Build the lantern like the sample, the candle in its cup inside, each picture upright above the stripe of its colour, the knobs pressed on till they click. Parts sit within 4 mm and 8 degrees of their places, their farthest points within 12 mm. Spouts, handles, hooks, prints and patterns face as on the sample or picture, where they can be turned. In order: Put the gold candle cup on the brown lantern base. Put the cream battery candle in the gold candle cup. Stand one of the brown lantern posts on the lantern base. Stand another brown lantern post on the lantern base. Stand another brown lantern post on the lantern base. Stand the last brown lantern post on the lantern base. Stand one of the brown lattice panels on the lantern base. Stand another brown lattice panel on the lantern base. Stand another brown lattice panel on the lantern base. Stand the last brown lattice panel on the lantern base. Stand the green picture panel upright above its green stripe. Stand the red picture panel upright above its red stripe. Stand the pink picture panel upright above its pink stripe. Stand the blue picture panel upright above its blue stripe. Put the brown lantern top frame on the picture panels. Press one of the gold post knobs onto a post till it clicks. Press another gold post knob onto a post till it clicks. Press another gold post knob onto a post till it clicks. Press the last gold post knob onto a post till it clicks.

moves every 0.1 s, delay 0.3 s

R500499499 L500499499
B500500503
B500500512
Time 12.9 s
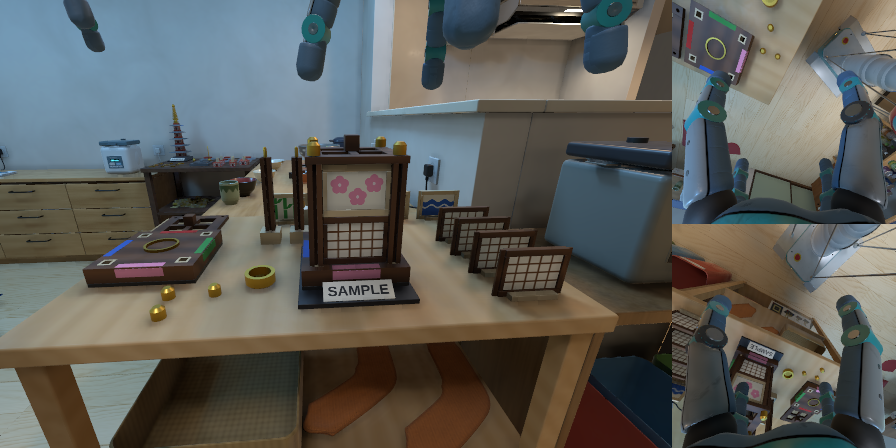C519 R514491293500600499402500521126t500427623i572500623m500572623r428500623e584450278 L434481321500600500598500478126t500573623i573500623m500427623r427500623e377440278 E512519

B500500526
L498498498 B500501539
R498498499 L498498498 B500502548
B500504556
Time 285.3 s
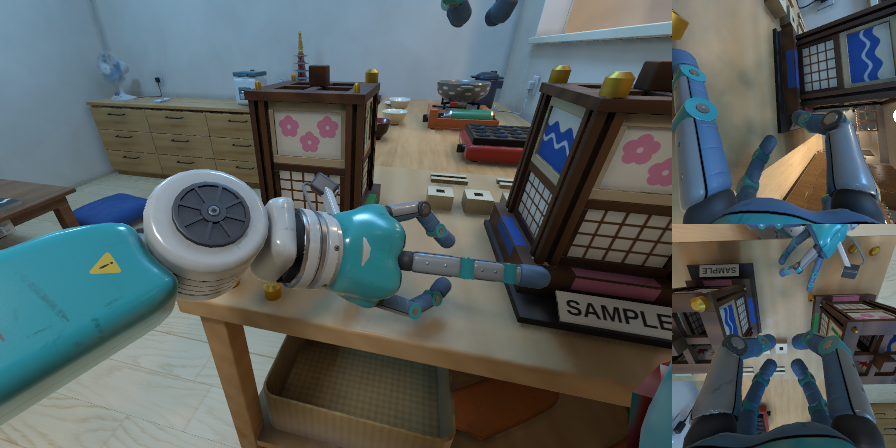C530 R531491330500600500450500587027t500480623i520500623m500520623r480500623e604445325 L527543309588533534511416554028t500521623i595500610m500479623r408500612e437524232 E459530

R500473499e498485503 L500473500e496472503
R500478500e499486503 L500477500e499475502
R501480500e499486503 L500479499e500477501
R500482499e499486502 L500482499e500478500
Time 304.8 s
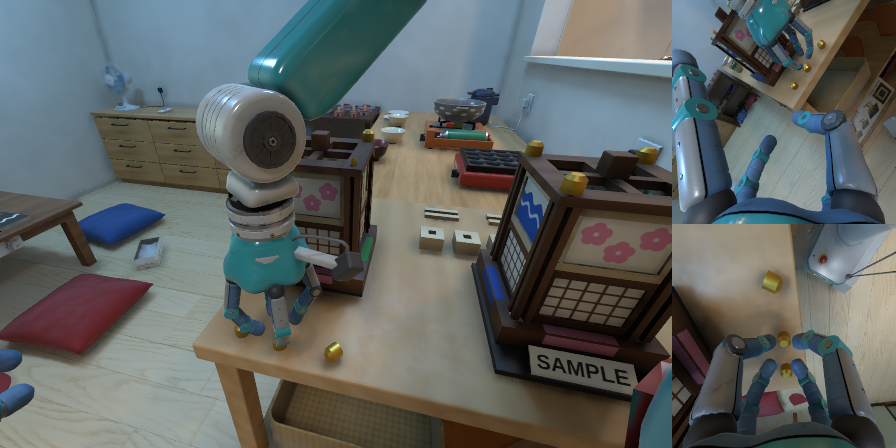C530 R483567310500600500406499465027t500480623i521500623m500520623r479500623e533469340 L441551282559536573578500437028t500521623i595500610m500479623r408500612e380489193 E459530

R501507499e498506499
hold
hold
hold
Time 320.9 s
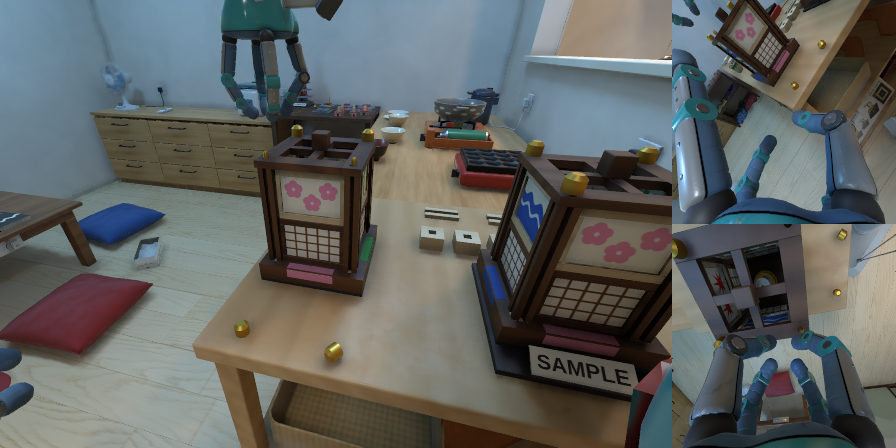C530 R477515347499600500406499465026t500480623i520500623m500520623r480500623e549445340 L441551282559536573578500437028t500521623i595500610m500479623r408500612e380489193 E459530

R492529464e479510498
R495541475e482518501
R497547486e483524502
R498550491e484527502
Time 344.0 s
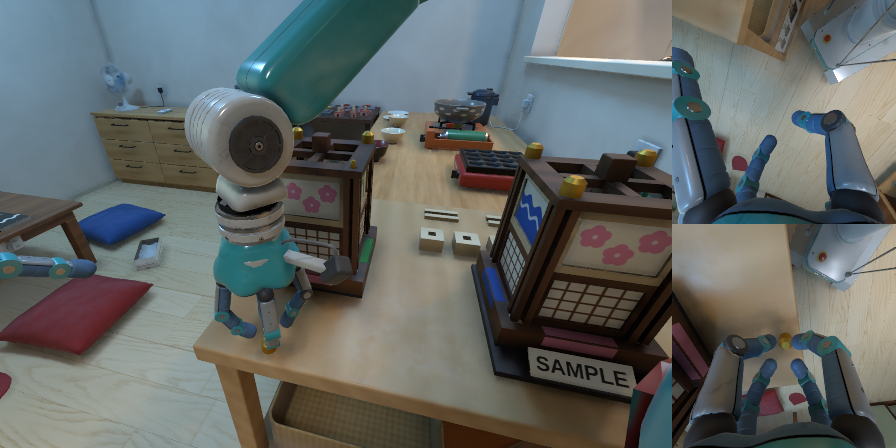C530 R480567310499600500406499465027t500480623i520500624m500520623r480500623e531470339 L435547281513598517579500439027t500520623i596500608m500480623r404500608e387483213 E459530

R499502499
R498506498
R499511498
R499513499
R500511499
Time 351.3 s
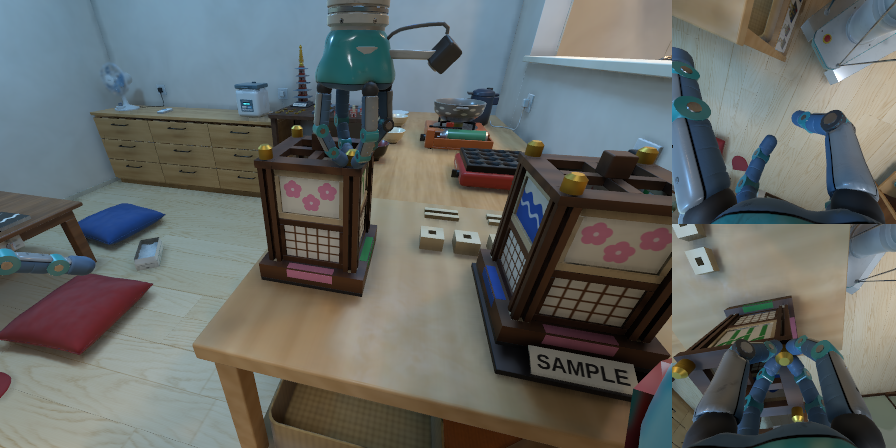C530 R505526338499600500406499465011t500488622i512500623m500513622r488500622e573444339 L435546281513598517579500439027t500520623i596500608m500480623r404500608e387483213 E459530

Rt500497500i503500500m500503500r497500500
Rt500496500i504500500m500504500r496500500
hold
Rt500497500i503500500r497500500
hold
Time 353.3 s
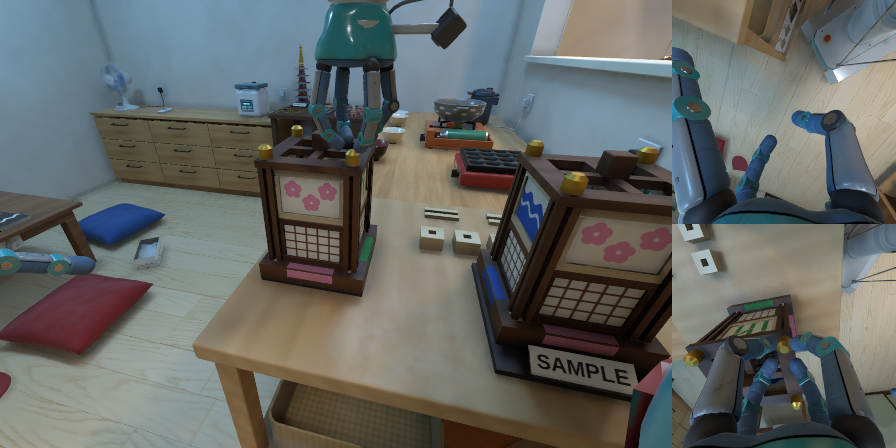C530 R505521338499600499406499465022t500483623i517500623m500518623r482500623e574442338 L435546281513598517579500439027t500520623i596500608m500480623r404500608e387483213 E459530

Rt500504500i495500500m500496500r505500500
Rt500504500i495500500m500496500r505500500
Rt500504500i495500500m500496500r505500500
Rt500504500i494500500m500495500r505500500
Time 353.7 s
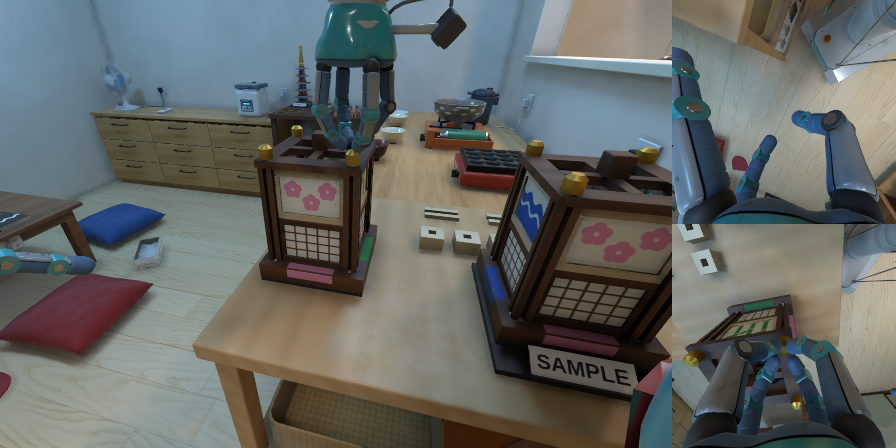C530 R505521338499600499406499465013t500487623i512500623m500514623r487500623e574442338 L435546281513598517579500439027t500520623i596500608m500480623r404500608e387483213 E459530

Rt500504500i494500500m500495500r505500500
Rt500505500i495500499m500495500r506500500
Rt500506499m500494499r505500499
Rt500505497i491500495m500493496r508500496
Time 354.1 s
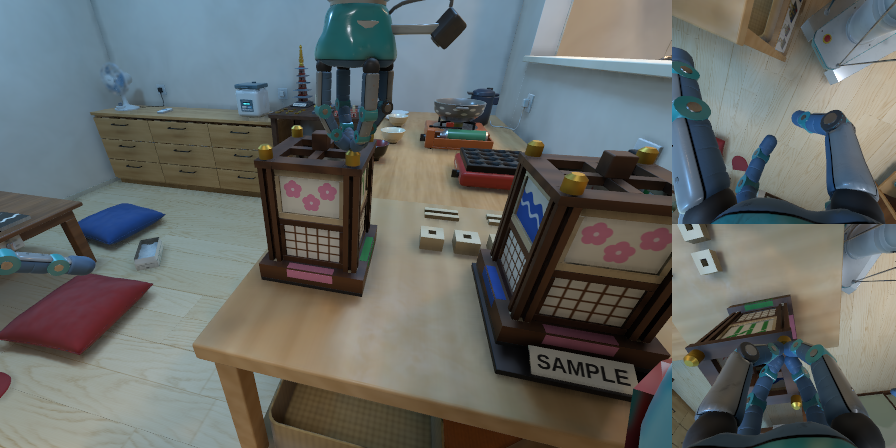C530 R505521338499600499406499465005t500491623i508500624m500510623r492500624e574442338 L435546281513598517579500439027t500520623i596500608m500480623r404500608e387483213 E459530

Rt500506497i490500495m500491496r509500495
Rr509500495
Rt500506497
Rm500492496
R501501499
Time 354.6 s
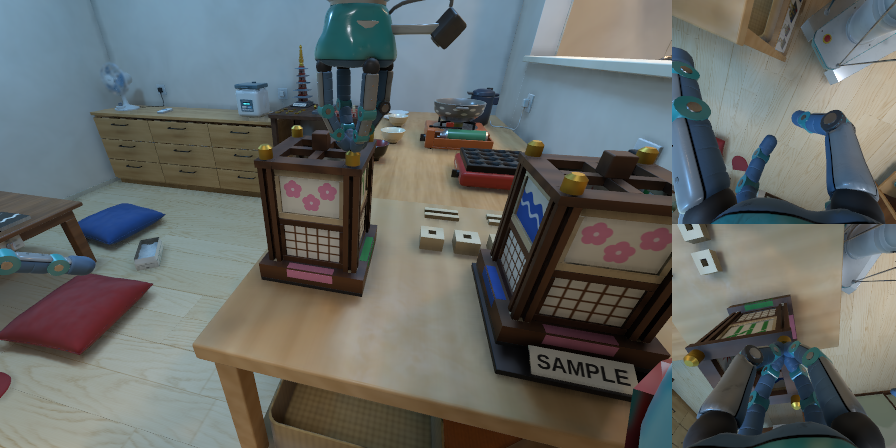C530 R505521338499600499406499465002t500493624i506500625m500508625r494500625e574442338 L435546281513598517579500439027t500520623i596500608m500480623r404500608e387483213 E459530

R501504499t500506497
R501506499i490500497
R501509499i489500498
R501511500t500505497
R502513500
R502515501
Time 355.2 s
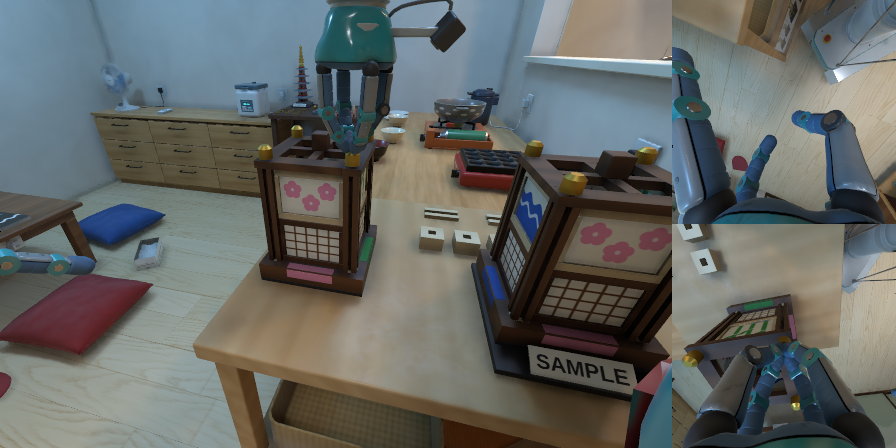C530 R505522338499600500406499465001t500493624i506500625m500508624r493500624e574443338 L435546281513598517579500439027t500520623i596500608m500480623r404500608e387483214 E459530

R502516501m500492495
hold
Rt500505496m500493495
Rm500493496
hold
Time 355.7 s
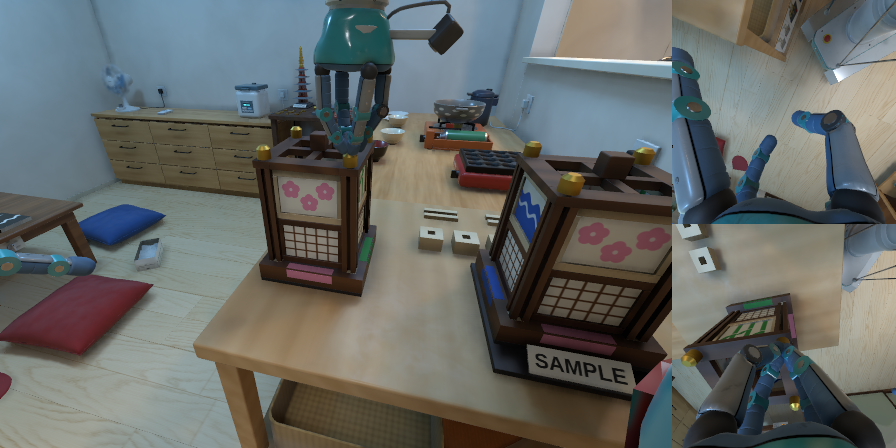C530 R504522338498600500406498465003t500492624i503500626m500509624r492500625e573443339 L435547281513598517579500439027t500520623i596500608m500480623r404500608e386483214 E459530

Rt500505497
Ri493500496
Rm500493496
hold
Rt500504497i493500497m500494496
hold
R503515501
R503509501
R502500501t500504498i494500497m500495497
R501484501t500494500i505500501m500505500r500500498
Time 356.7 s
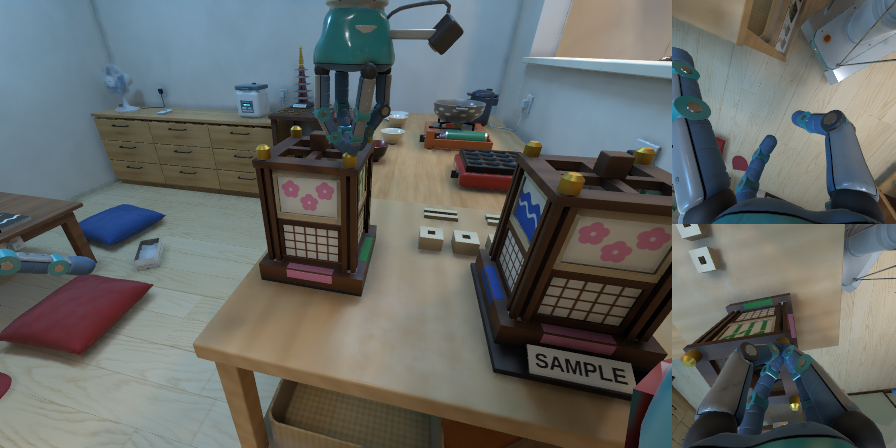C530 R504522338498600500406498465004t500491623i503500626m500509623r492500625e573443339 L435546281513598517579500439027t500520623i596500608m500480623r404500608e386483214 E459530

R501466500t500476502i526500502m500523502r480500501
R501455499t500467500i537500498m500534500r466500499
R500455499t500471499i536500496m500531499r467500499
R500466500m500520498e502487494
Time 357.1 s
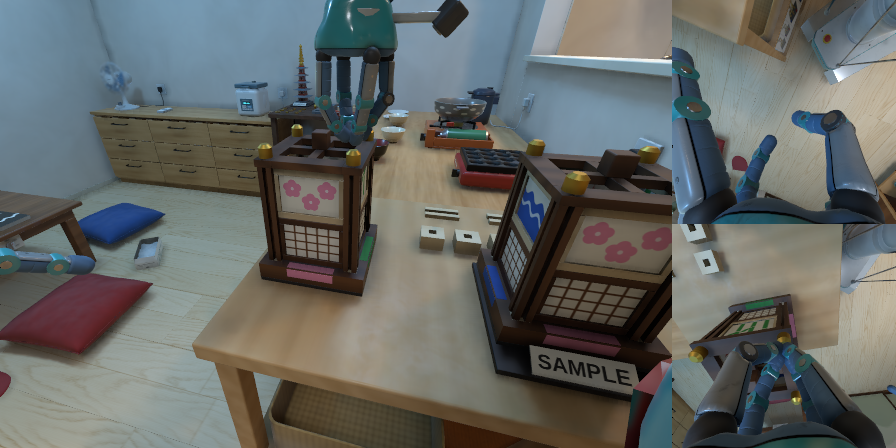C530 R505517337499600499406499465009t500489623i505500627m500511623r493500624e575442337 L435546281513598517579500439027t500520623i596500608m500480623r404500608e387483213 E459530

R500478500t500494499i512500497m500509499r489500499
R500489499t500499500m500503500
hold
Rt500501500m500499500
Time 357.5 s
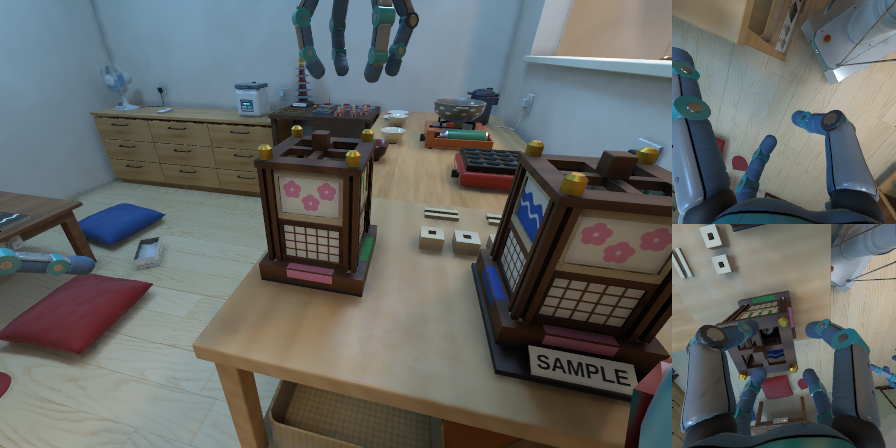C530 R505501338499600500407499464072t500457623i540500624m500542623r461500623e577437335 L435547281513598517579500439027t500520623i596500608m500480623r404500608e387483213 E459530

Rt500501500
Ri499500500
Rt500501500m500499500
Rm500499500
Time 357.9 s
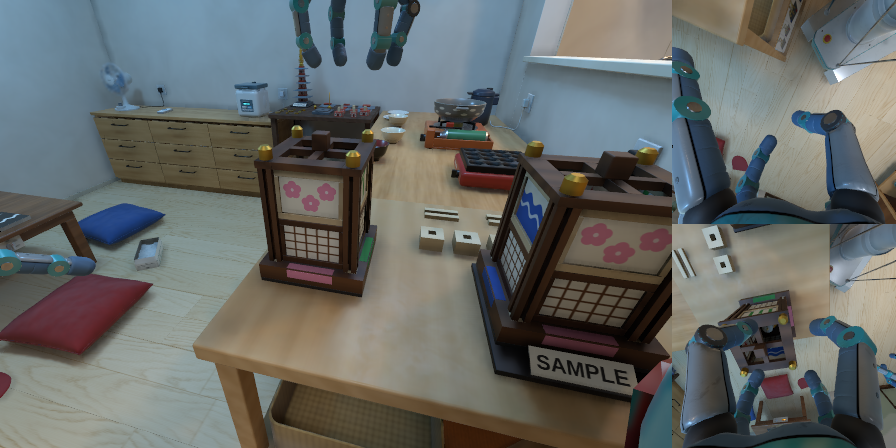C530 R505500337499600499407499465073t500457623i543500623m500543623r458500623e577436334 L435547281513598517579500439027t500520623i596500608m500480623r404500608e387483213 E459530

hold
hold
hold
hold
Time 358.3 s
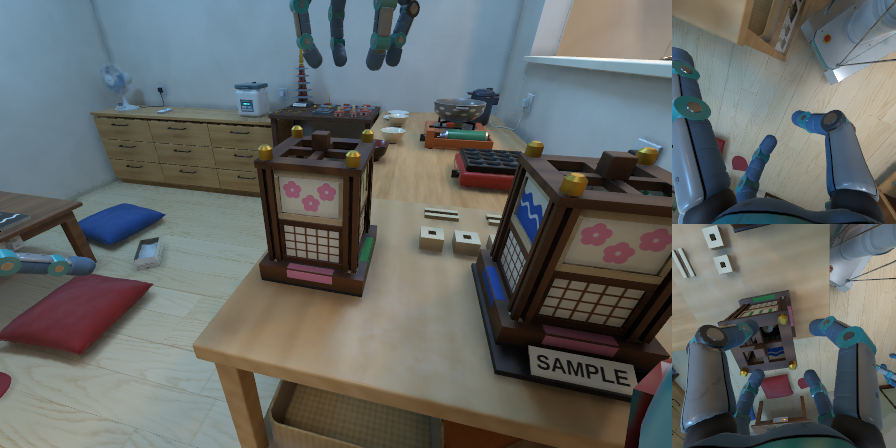C530 R505500337499600499407499465071t500458623i542500623m500542623r458500623e577436334 L435547281513598517579500439027t500520623i596500608m500480623r404500608e387483213 E459530

done
